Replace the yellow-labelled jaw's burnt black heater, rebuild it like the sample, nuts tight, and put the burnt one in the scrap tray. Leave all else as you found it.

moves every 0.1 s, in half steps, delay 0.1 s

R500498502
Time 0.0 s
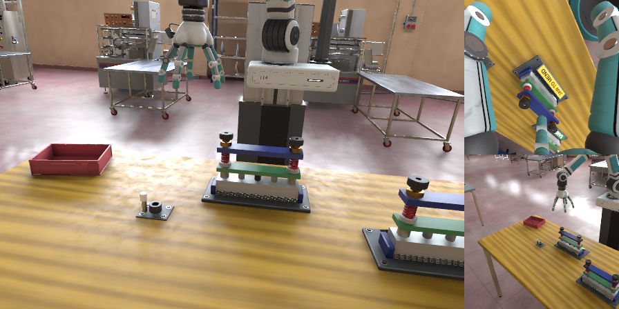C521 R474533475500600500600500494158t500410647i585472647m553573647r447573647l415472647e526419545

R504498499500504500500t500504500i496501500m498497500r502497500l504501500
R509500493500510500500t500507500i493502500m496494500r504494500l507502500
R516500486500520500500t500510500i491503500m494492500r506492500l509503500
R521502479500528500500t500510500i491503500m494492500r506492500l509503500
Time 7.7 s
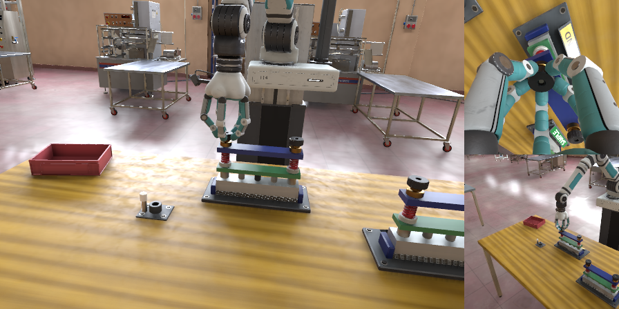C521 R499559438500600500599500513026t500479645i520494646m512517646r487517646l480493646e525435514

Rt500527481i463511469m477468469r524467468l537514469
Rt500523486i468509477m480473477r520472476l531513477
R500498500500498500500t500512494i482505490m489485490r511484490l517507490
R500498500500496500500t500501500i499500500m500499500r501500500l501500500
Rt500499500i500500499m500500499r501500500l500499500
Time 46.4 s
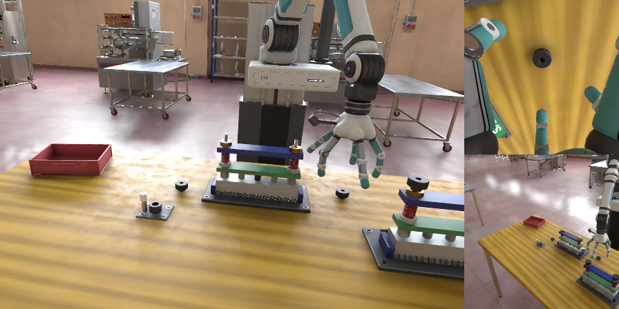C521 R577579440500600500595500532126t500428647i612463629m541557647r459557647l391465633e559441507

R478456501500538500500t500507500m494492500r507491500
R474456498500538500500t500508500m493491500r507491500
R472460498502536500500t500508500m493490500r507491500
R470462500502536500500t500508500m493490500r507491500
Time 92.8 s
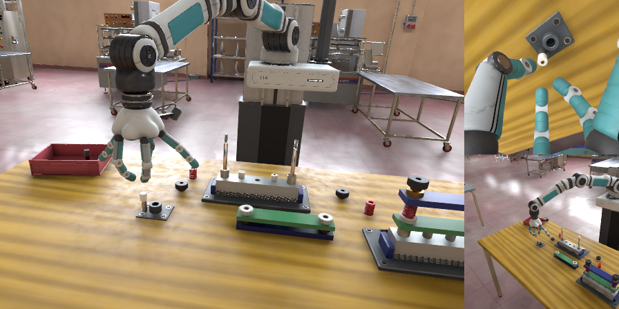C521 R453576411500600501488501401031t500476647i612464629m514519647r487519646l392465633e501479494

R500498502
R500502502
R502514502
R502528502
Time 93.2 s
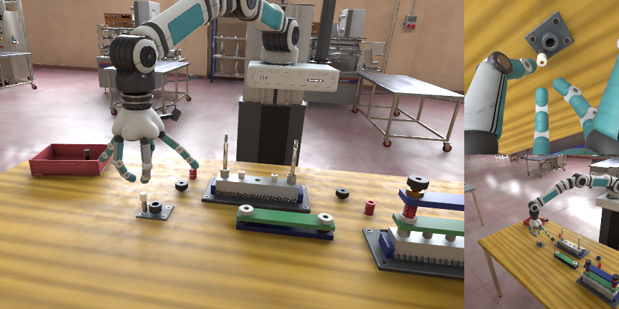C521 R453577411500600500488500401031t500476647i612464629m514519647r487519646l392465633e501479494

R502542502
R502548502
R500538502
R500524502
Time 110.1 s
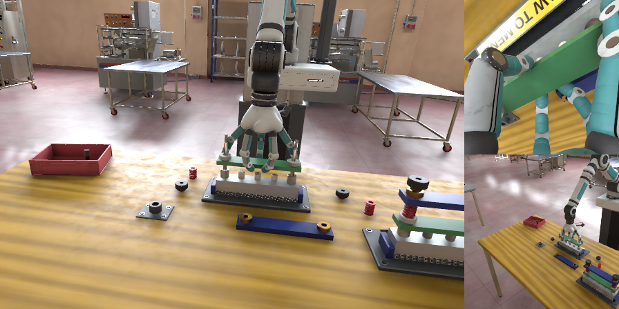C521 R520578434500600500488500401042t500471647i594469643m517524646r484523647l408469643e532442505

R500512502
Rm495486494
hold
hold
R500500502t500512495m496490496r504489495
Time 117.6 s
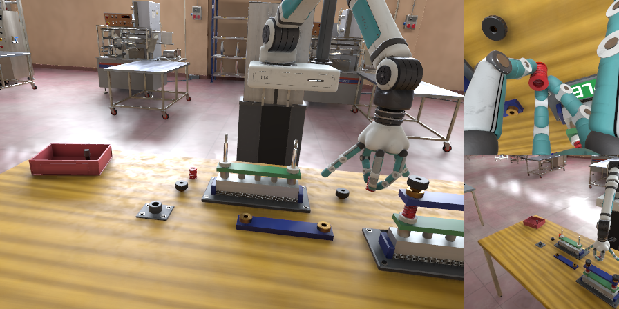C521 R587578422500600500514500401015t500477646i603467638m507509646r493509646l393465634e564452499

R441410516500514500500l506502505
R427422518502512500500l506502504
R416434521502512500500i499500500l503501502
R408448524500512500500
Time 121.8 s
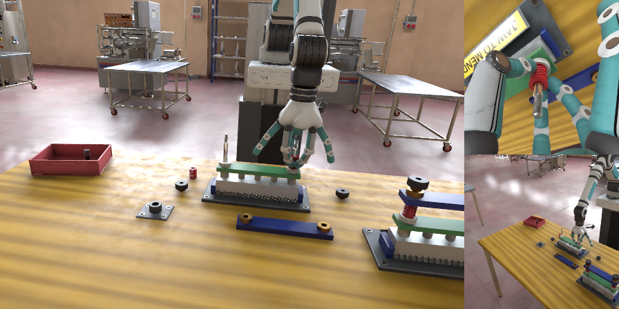C521 R542573431500600500488500401020t500476646i590471645m507512647r491512647l404469642e543440506

R497472504i513495492m507509499r492511499l491497494
R498446502i515495491m506507500r494508500l488496491
R498420500t500500501i514496490r497504500l490496492
R493408505i510497492l492497493
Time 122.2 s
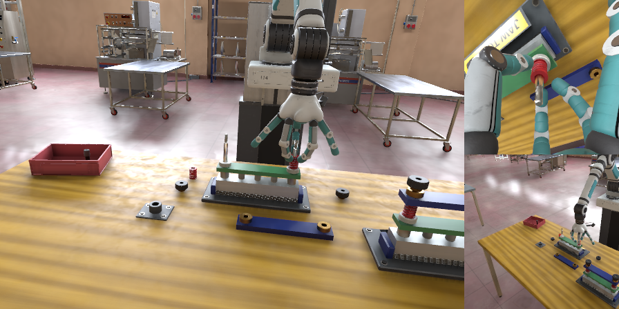C521 R542567431500600500488500401037t500470646i602467638m513519646r485521646l396466637e543437509

R463422517t500502500i504498496m501501500l496499496
R429446533t500503500i504498496l497499497
R405476541t500503500
R399498547r500500501l498499498
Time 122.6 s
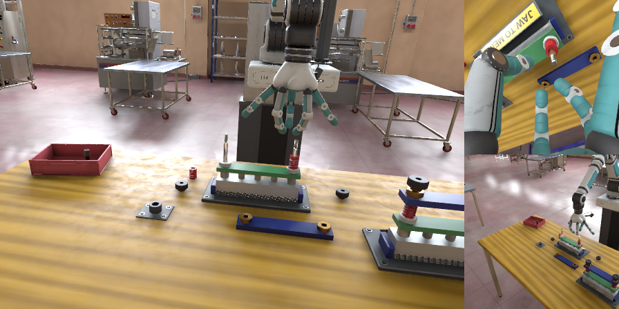C521 R534551435500600500488500401037t500472647i608465633m515521647r485521646l389464631e540429518

R396512548i504499496
R399518547
R401528547
R401534547
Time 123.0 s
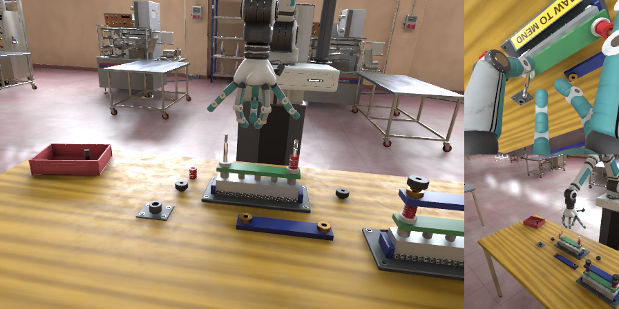C521 R512553444500600500488500401036t500474647i609464633m515521647r484521647l388463629e532427523

R403542543
R407548542
R414558541
R420566537
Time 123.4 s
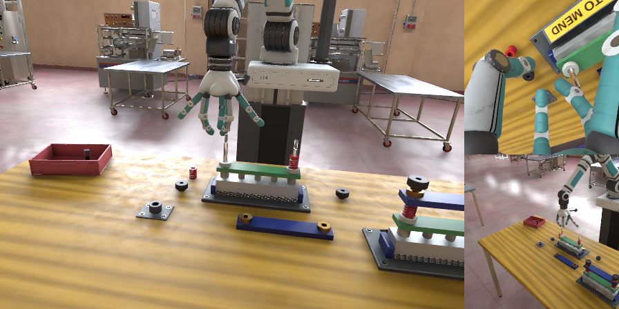C521 R491562453500600500488500401036t500474647i609464633m515521647r484521647l387463629e522430522

R435578531
R450582523
R472568514
R489546507
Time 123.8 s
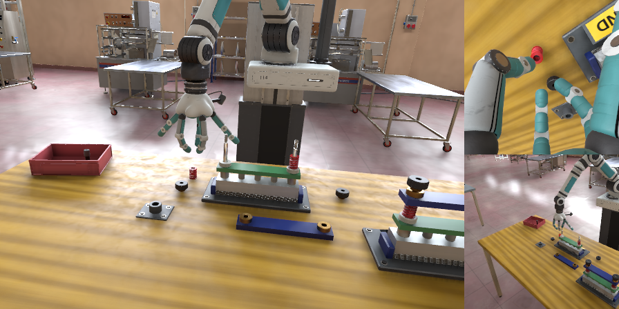C521 R476579460500600500488500401036t500474647i609464633m515521647r484521647l387463629e511438516

R499522504
R502506502
hold
hold
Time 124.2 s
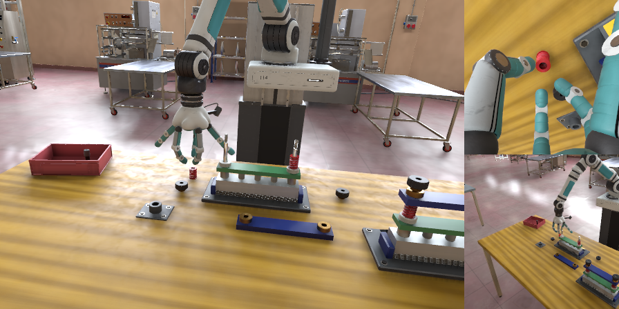C521 R475585461500600500488500401036t500474647i609464633m515521647r484521647l387463629e508442514

hold
hold
R502498502
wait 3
R502512502t500501500i502499498m500499500r501499500
R502528502
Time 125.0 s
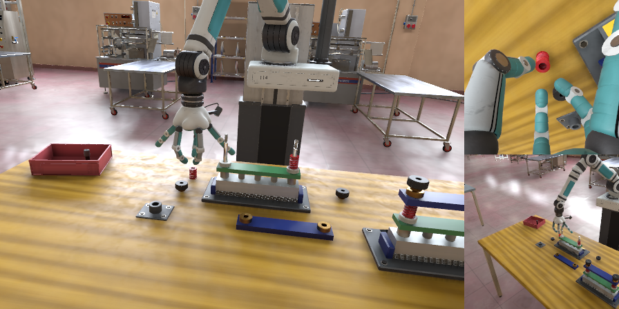C521 R475585461500600500488500401036t500474647i609464633m515521647r484521647l387463629e509442514

R502538502
R502540502i504499496
R502532502
R502522500
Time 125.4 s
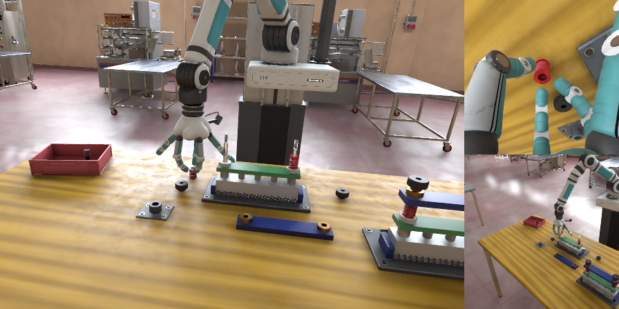C521 R475593461500600500488500401034t500475647i609464633m515520647r485520647l387463629e507447510

R500510500i502499498
hold
hold
Ri504499496
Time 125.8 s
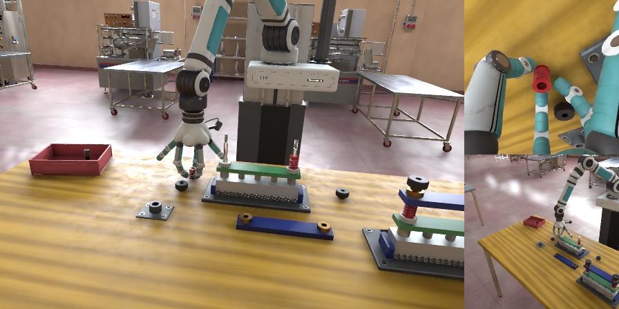C521 R475596461500600500488500401034t500475647i609464633m515520647r485520647l387463629e506449509

Rt500502500m499499500r501498500
R502500502t500505500m497496500r503495500
Rt500505500r503495500
Rt500505500m497496500r504495500
Rt500505500m497496500r504495500
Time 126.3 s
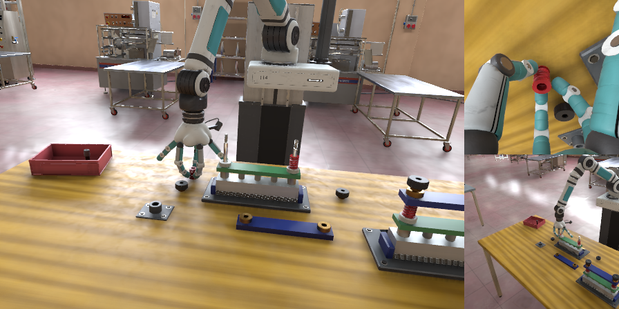C521 R475596461500600500488500401025t500480647i609464633m513517647r488516647l387463629e506449509

Rt500505500m497496500r504495499
Rt500501500m497496500r501499499
Rt500503498m498498499r503496498
R500500502t500508496i502500498m496495496r505493496l503501503
Rt500511494i498501502m495493495r507491495l506502505
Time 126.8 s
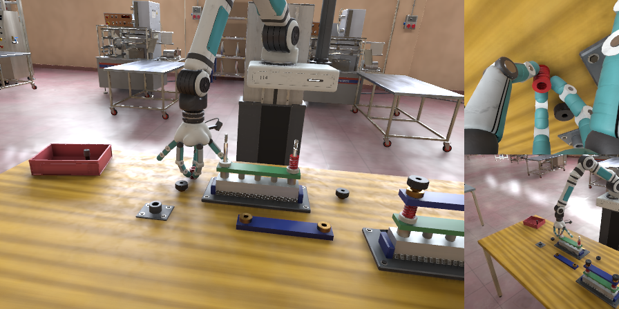C521 R475596461500600500488500401020t500482647i609464633m511514648r490514648l387463629e506449509

R500494502t500509495i495501504m496495496r505493496l506502505
R500474502i495501504l506502505
R502448500t500508496i495502504l506502505
R504424499m496494497l506502505
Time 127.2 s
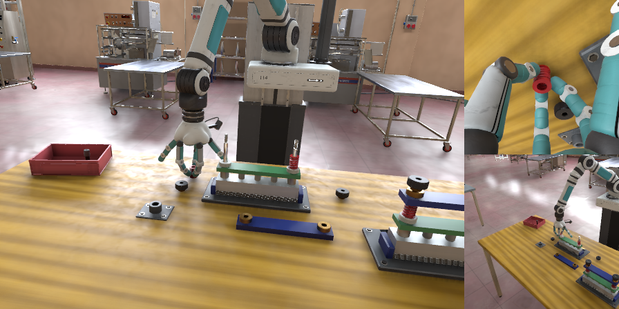C521 R475594461500600500488500401018t500483646i604466637m510514646r490513647l394465635e506448510

R506406497t500509495i497501502m496494496r505492495l506502504
R512398489t500510495m495493496r506492495l506502504
R519398482t500511494m494492495r506491494l505502503
R530402472i498501501l505502503
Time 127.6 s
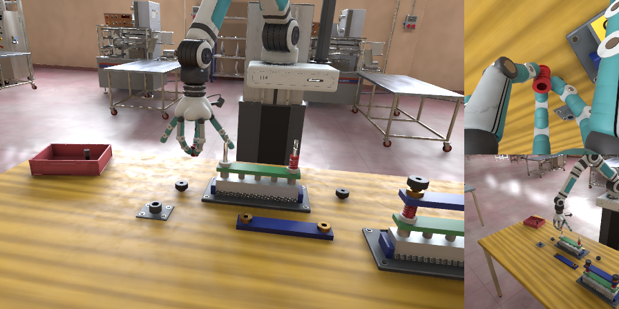C521 R477576459499600500488500401018t500483646i600468640m510514646r490513647l401468640e512437518

R539408463i497501502l504502503
R549422452i496501502l504501502
R556436445i496501502
R561456440
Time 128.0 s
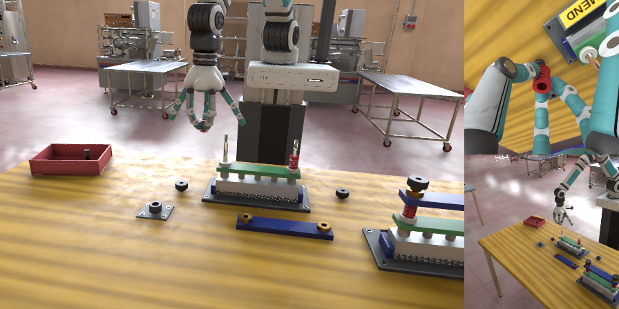C521 R485556451499600500488500401018t500483646i597468641m510514646r490513647l406470643e521430523

R561476440i496501502l502501501
R547500454
R528512474i496501502m495492495l502501501
R511510491
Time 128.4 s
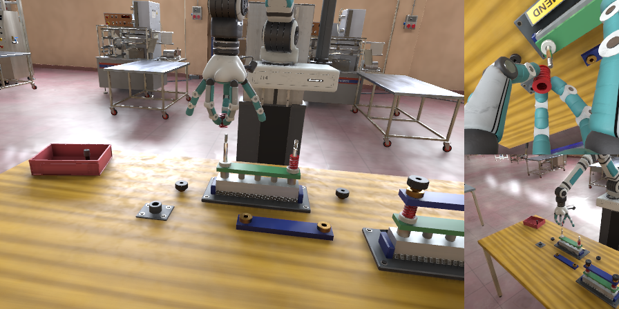C521 R497551439499600500488500401018t500483646i593470644m510514646r490513647l409470644e526431519

hold
hold
R500498502i498501500l501500500
hold
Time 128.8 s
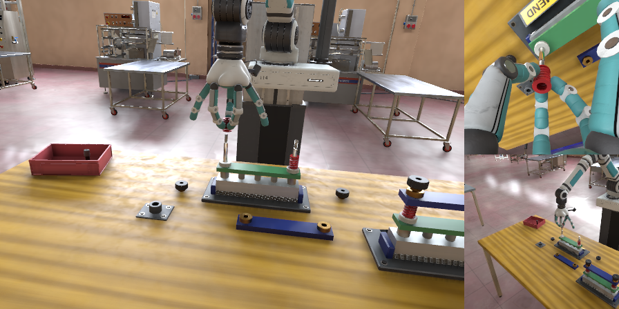C521 R499552437500600500488500401018t500483646i590471645m510514646r490513647l410471645e526432517

R498502502
R498506502
R498514502
R498524502
R500538502
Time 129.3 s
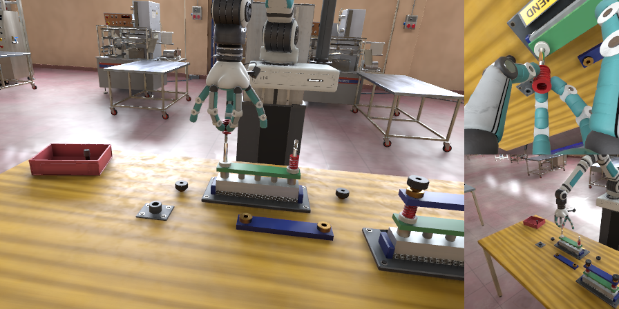C521 R499554437500600500488500401018t500483646i589471645m510514646r490513647l411471645e526433517

R500550502
R500560502
R500560502
R500546502
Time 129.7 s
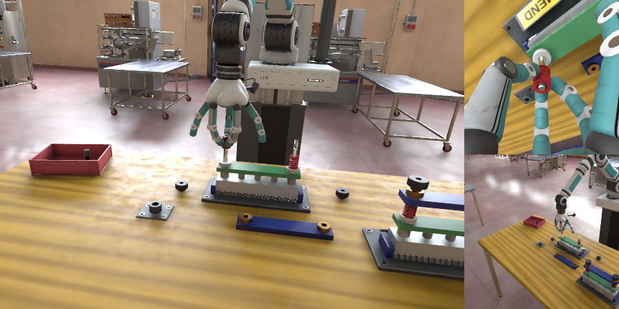C521 R499565437500600500488500401018t500483646i589471645m510514646r490513647l411471645e524437512

R500528502
R500512502
hold
R500498502
